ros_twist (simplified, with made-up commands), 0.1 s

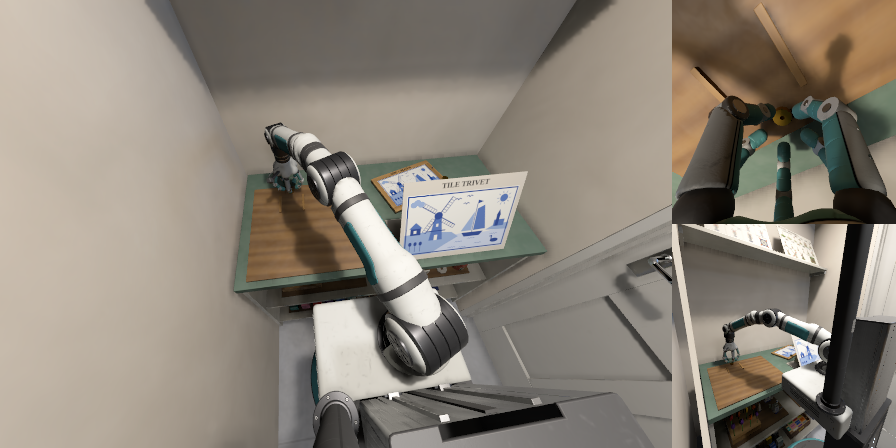R 729 288 49, 0 0 -100, 100 3 0, 44, tips 0 -30 147, 28 -10 146, 18 24 147, -18 24 147, -29 -9 146. Base. Head -8 56. Camera 14 179 778, 55 -8 -83, -13 -99 0

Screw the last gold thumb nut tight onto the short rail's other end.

twist: {linear: {x: 0.000, y: 0.000, z: 0.000}, angular: {x: 0.00, y: 0.00, z: 0.00}}
gripper: {position: 0.044}
thumb: {thumb_x: 0.000, thumb_y: 0.000, thumb_z: 0.000}
index: {index_x: 0.000, index_y: 0.000, index_z: 0.000}
middle: {middle_x: 0.000, middle_y: 0.000, middle_z: 0.000}
ring: {ring_x: 0.000, ring_y: 0.000, ring_z: 0.000}
little: {little_x: 0.000, little_y: 0.000, little_z: 0.000}
cmd_vel: {linear: {x: 0.000, y: 0.000}, angular: {z: 0.00}}
head: {pan: 0.00, tilt: 0.00}
